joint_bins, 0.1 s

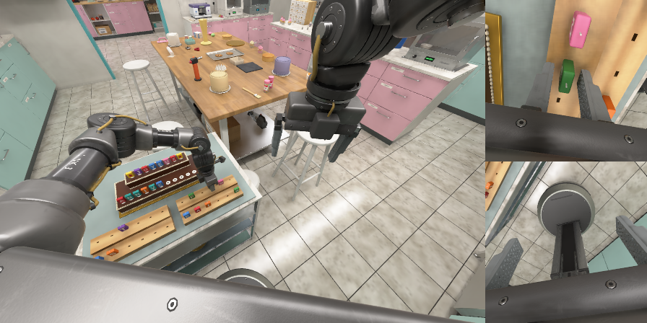R joints 156 9 -127 122 -34 44 -156, 377 -86 499, 0 0 -100, 0 -100 0, 110. L joints 78 26 -109 88 -65 -10 99, 515 217 74, 0 0 -100, -79 -61 0, 29. Torso joints 859. Camera 126 10 750, 64 9 -77, 13 -99 0

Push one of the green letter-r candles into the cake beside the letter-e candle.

128 128 128 128 128 128 128 255 128 128 128 128 128 128 128 0 128
